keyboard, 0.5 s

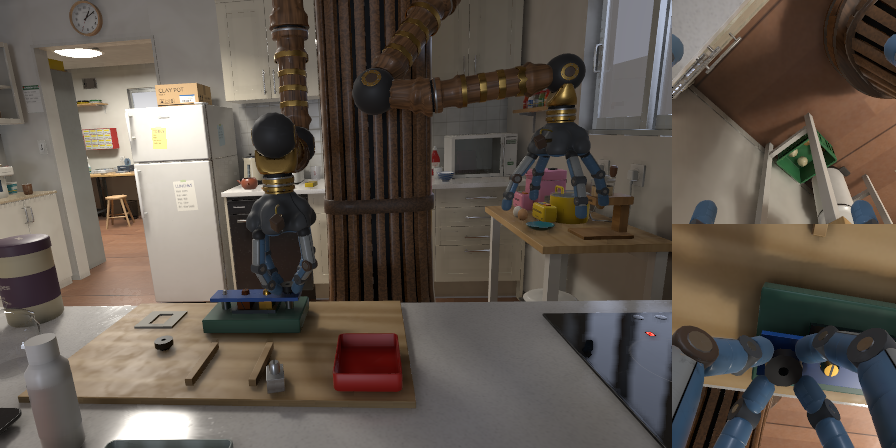R -111 285 755, 0 100 0, -76 0 65, 32, tips 0 -26 178, 26 0 179, 0 26 179, -25 0 179. L 501 187 935, 0 100 0, -100 0 3, 195, tips 0 110 179, 110 0 179, 0 -110 179, -110 0 179. Camera 1231, -1 22 97, 100 5 0

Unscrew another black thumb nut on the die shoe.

R> d1 f2 e7 x20 thumb 0 7 -4 index -11 0 -6 middle 0 -12 -7 ring 11 1 -6
